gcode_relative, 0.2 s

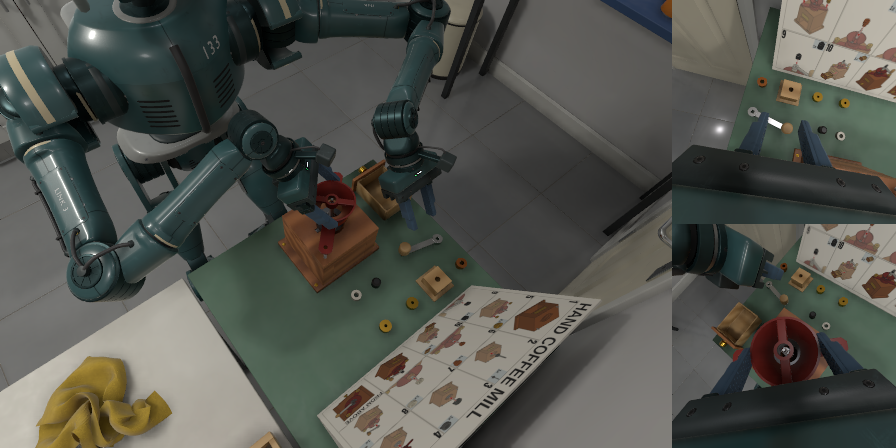R 410 117 197, 36 46 -81, 79 -62 0, 88. L 514 263 144, 56 4 -83, 7 -100 0, 42. Base. Camera 731 -138 849, -37 31 -87, 58 81 4

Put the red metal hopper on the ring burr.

T1 G91 G1 X0.4 Y0.1 Z-4.9 A0.0 B0.0 C0.0 S77.8
